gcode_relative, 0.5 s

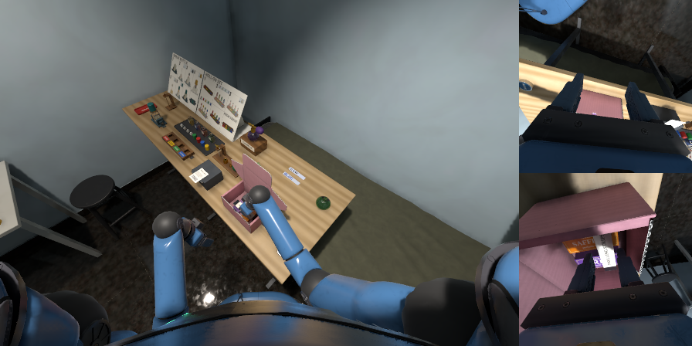R 500 41 75, 25 23 -94, -68 73 0, 38. L 364 208 133, 20 -17 -97, 64 77 0, 70. Base. Head -2 52. Camera 105 -2 854, 61 -2 -79, -3 -100 0

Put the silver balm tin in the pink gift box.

T1 G91 G1 X-42.7 Y-45.9 Z71.5 A-0.6 B2.0 C-10.4 S37.7
